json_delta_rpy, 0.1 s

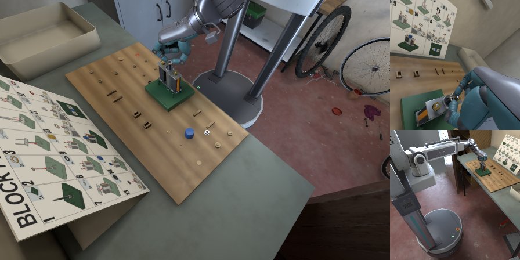R 661 -43 948, 7 -6 -100, 50 -86 9, 0, tips 18 33 104, 19 61 105, 7 33 73, -8 29 67, -16 31 59. Base. Camera 1009 247 1325, -46 -21 -86, -57 81 11

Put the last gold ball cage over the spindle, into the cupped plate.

{"arm": {"position": {"x": 0.0, "y": -0.2, "z": -2.0}, "grip": 0.01}}
